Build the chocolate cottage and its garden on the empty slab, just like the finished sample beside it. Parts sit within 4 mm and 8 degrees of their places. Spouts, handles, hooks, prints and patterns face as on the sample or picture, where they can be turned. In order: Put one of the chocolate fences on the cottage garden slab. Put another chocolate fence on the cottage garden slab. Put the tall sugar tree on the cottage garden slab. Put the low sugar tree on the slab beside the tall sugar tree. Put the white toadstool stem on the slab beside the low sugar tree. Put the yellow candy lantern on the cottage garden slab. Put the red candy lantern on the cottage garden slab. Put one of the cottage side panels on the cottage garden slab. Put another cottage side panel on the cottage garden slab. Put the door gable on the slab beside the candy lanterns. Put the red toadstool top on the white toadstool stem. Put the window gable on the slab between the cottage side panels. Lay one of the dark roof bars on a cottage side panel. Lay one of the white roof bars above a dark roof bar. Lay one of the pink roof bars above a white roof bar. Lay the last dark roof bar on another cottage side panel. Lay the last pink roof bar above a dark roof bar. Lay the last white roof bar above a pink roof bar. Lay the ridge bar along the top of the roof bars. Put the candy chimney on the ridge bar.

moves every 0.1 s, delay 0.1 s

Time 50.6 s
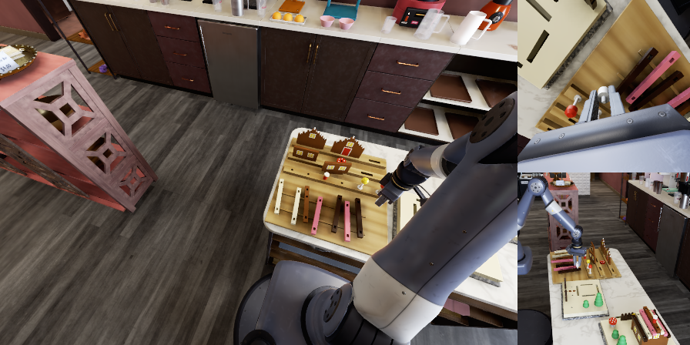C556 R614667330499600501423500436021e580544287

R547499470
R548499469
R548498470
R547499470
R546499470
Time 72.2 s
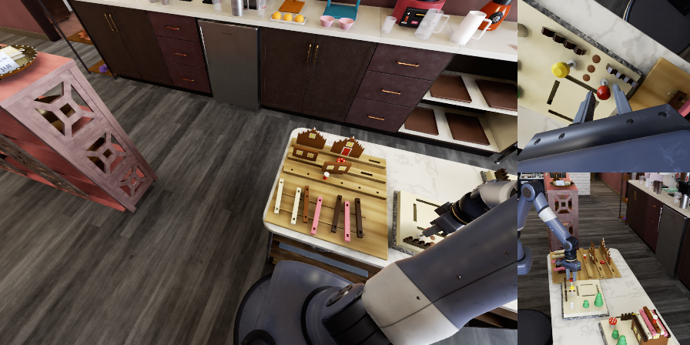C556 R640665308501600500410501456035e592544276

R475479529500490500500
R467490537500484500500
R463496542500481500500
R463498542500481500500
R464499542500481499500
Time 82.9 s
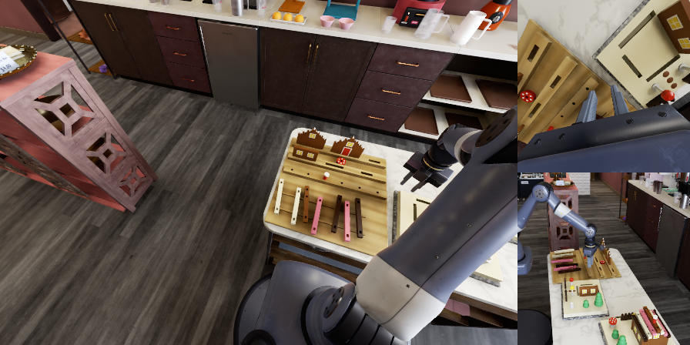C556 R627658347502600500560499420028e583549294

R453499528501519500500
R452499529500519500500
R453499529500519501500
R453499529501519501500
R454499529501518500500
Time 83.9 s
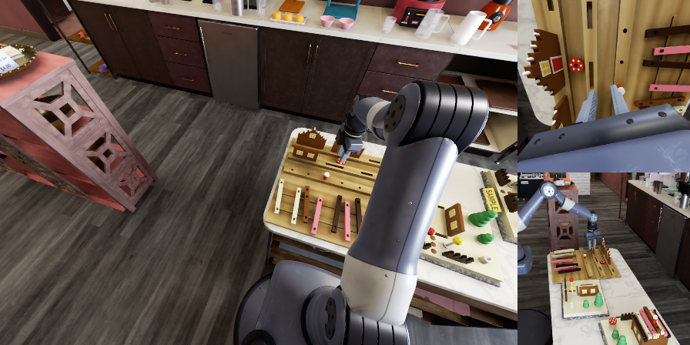C556 R575658379500600499493499400028e559555310

R454502529500517500500
R456504527500515500500
R466508521501509501500
R477509514501504501500
R488507507
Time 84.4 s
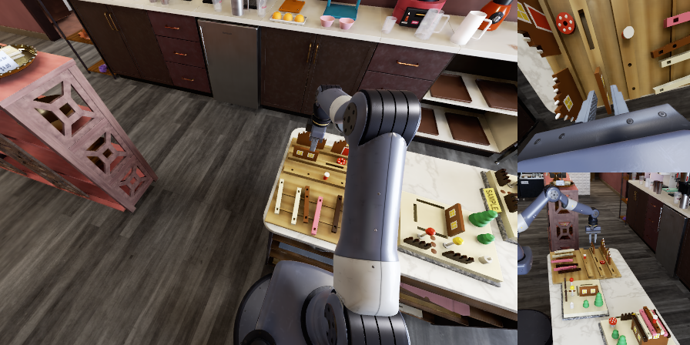C556 R553661393499600499469499405028e550564319

R496504501
R500501499
hold
hold
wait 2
R502499498
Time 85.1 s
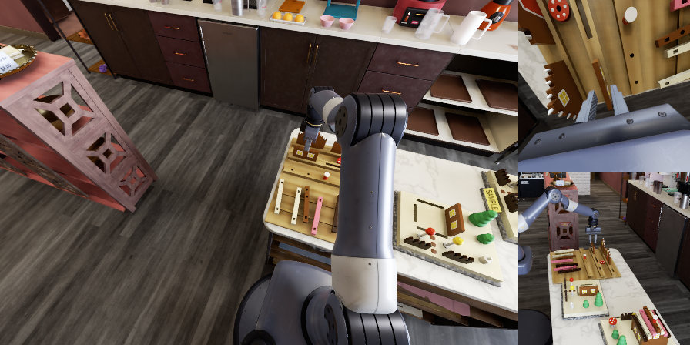C556 R551663394499600500468499405028e549565319

hold
hold
hold
R500506498501500499500
R501515499502501498500
R501523499
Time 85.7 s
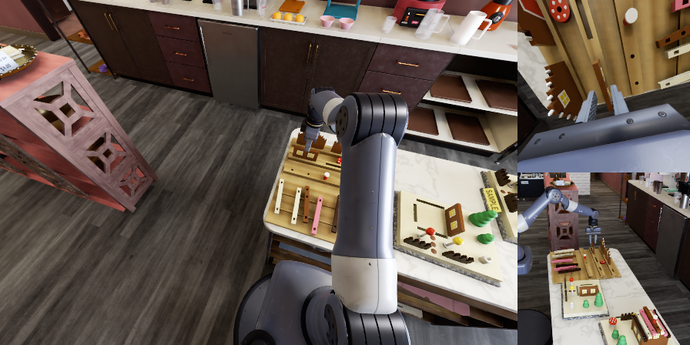C556 R551665394500600501468501405028e549566320

R501525498
R500519498
R500510499500500499480
R500503499
R501501499
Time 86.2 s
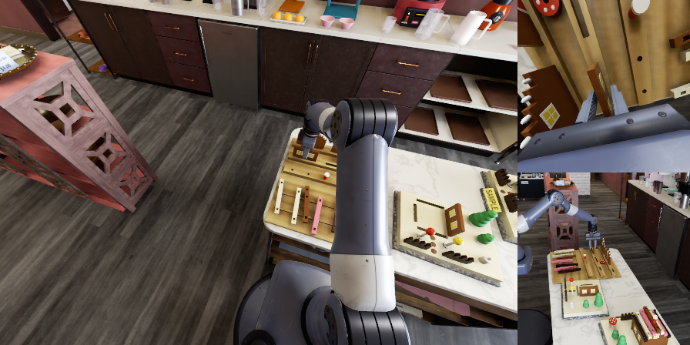C556 R551675394502600501467501405022e549570323

hold
hold
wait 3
R500490499
R502480497501499501500
R512474491501497501500
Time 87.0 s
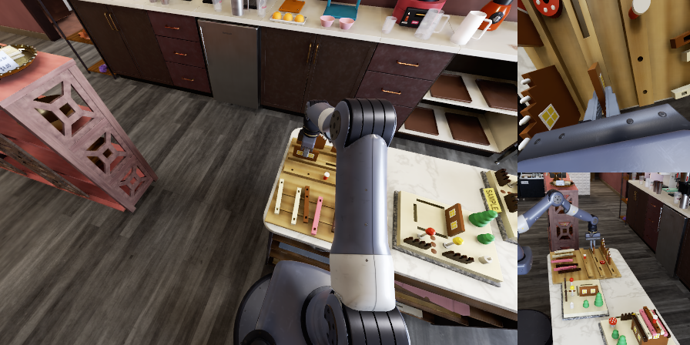C556 R551673394502600501468501405010e549568321

R523475484500495500500
R525483482500492500500
R522491484500490500500
R520495485499490500500
R521496484499490500500
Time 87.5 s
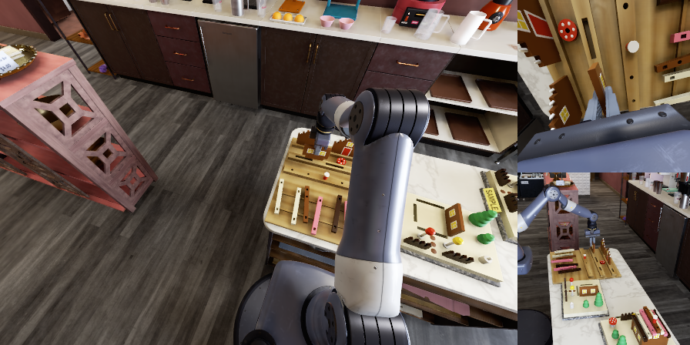C556 R562664387501600502480502402010e555559315

R528496480500486500500
R536496475500483500500
R539496472500481500500
R540497471500480500500
R538497472499481500500
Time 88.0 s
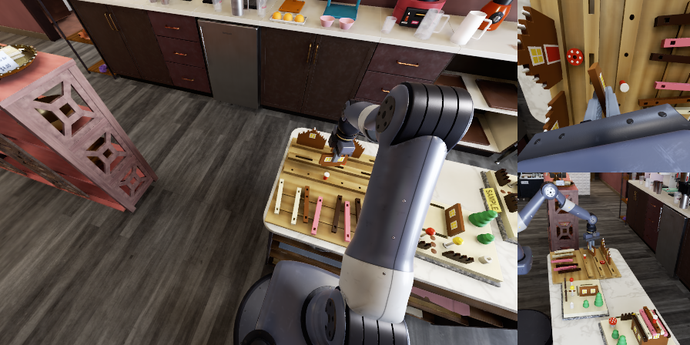C556 R579663375500600502510502401010e564553307

R538497473499481499500
R539498472500480499500
R539498472500480500500
R538497472500481500500
R538497472499481500500
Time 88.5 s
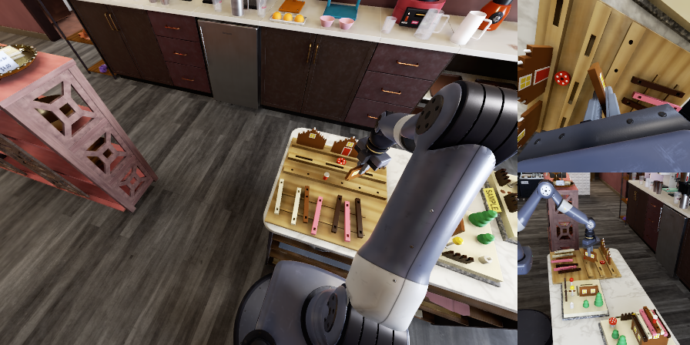C556 R601662360500600502545501411010e574549299

R538497473499481500500
R538498473500481500500
R539498472500480499500
R538498472500480499500
R538499473499481500500
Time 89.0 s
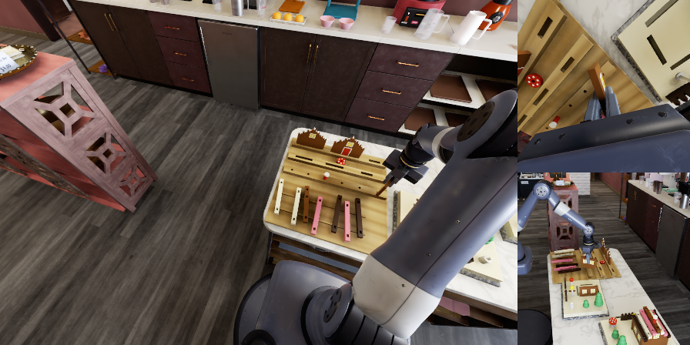C556 R622661346500600502574501433010e584548292

R539500473499481500500
R539503473500481500500
R537506473500483499500
R529510478500490499500
R521513484500496500500
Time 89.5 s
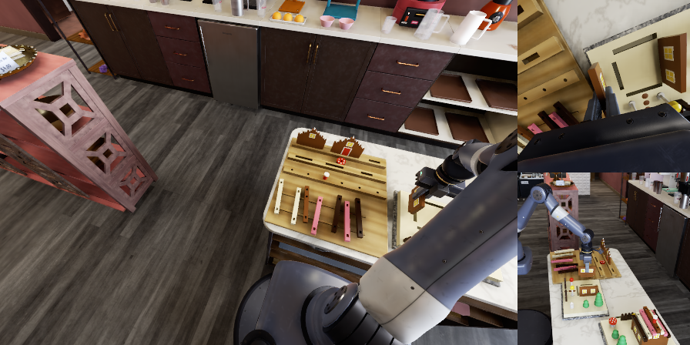C556 R642664331500600501592500461010e595552287

R511510492500499500500
R504506497
hold
hold
hold
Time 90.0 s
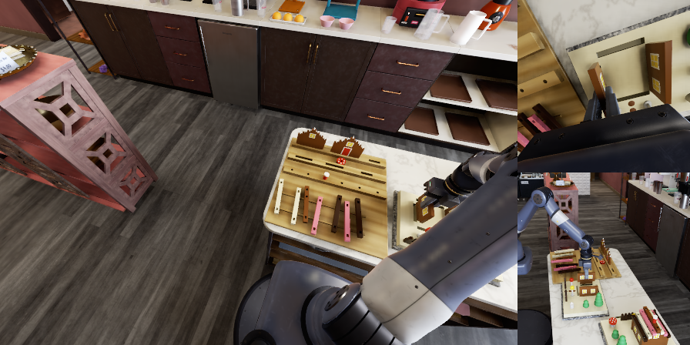C556 R647668328500600501593500463010e597554287

hold
hold
R498500500
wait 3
R500502500501500499500
R500504500502500499500
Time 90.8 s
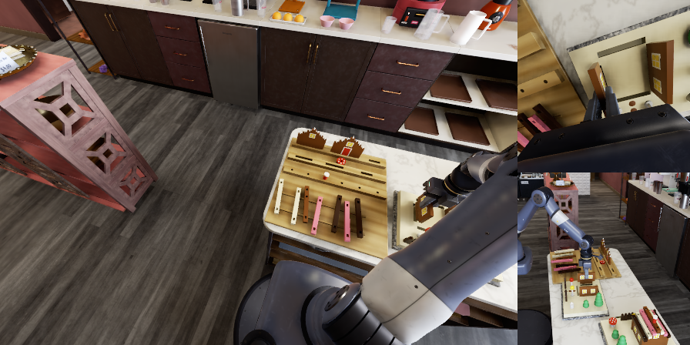C556 R646668329500600501593500463010e597554287

R499506500
R499507499
R500508500
R500509499
R500507499
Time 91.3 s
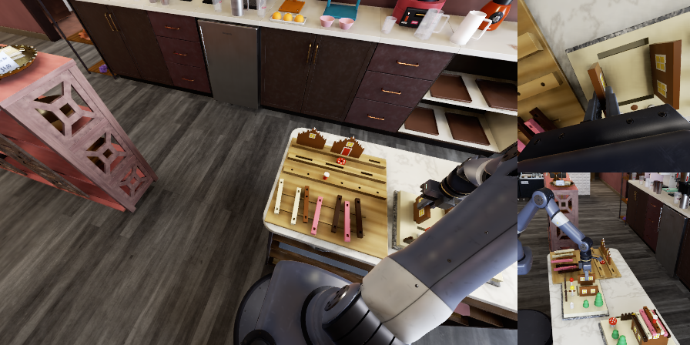C556 R647672329501600503593500463010e599556288

R499505499
R499503499
hold
hold
R499500499500500500512
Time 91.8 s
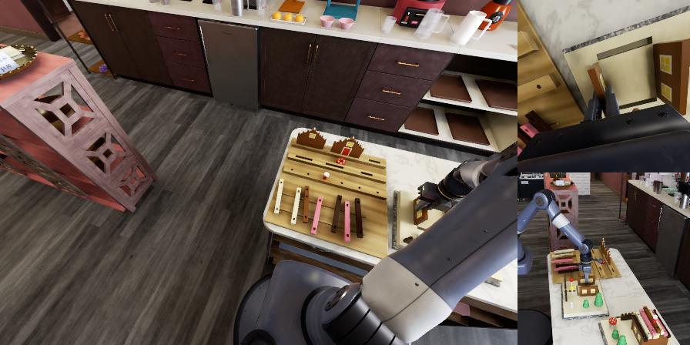C556 R647674329501600503593500463010e599557288

hold
hold
hold
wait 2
R500491500
R500482500
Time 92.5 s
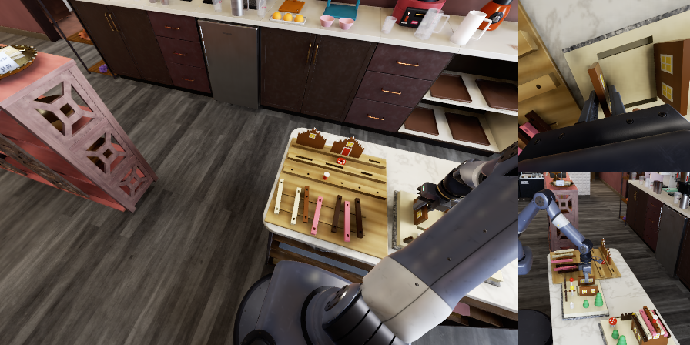C556 R646674329501600503593500463022e599556288

R496472505500501500500
R491466511500503500506
R486472520500510500500
R481482526500516500500
R479488529500519500500
